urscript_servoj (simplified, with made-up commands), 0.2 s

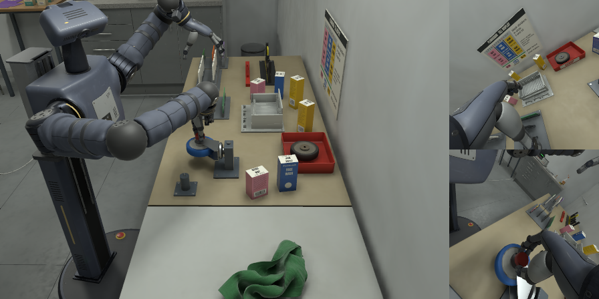R joints 104 25 -97 98 130 -62 -50, 427 30 118, 0 -1 -100, -42 91 -1, 25, tips 14 27 124, 25 66 125, 6 68 125, -10 41 58, -21 40 53. L joints 146 63 -98 125 98 -105 79, 388 269 304, 0 -1 -100, -93 -37 0, 96, tips 15 19 119, 21 -113 120, 4 -113 122, -13 -113 118, -28 -110 98. Torso joints 631. Base. Camera 776 -1053 801, -20 81 -55, 98 22 -3
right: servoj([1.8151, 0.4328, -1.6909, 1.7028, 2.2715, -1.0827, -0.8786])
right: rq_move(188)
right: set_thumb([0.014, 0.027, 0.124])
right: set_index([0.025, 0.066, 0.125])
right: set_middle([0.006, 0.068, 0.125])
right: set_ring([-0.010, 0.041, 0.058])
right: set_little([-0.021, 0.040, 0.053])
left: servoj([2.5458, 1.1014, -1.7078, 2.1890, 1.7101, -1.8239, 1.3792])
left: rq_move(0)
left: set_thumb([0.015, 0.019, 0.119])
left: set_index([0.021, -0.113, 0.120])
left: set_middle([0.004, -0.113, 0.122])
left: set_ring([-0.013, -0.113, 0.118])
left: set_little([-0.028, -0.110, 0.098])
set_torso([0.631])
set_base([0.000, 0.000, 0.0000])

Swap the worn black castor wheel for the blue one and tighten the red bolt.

right: servoj([1.9588, 0.4966, -1.8384, 1.8820, 2.1158, -0.7900, -0.4015])
right: rq_move(227)
right: set_thumb([0.017, 0.047, 0.118])
right: set_index([0.023, 0.056, 0.122])
right: set_middle([0.006, 0.058, 0.122])
right: set_ring([-0.011, 0.042, 0.057])
left: servoj([2.5448, 1.1029, -1.7088, 2.1898, 1.7078, -1.8232, 1.3782])
left: set_thumb([0.015, 0.019, 0.120])
left: set_middle([0.004, -0.112, 0.121])
set_base([0.000, 0.000, -0.0002])
